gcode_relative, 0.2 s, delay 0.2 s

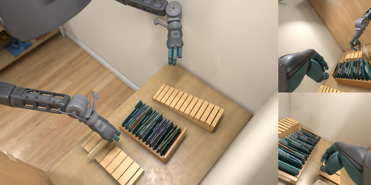R 335 -99 152, 4 15 -99, 100 3 5, 9, tips 15 35 124, 24 59 125, 6 59 125, -10 40 66. L 331 287 292, 35 -37 -86, -60 62 -51, 8, tips 15 -35 124, 24 -58 125, 6 -58 125, -10 -40 66. Base. Camera 693 -222 1063, -40 33 -86, 71 70 -7

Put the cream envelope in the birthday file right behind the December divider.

T1 G91 G1 X-9.4 Y-25.3 Z-3.0 A-2.6 B-0.2 C0.1 S9.2
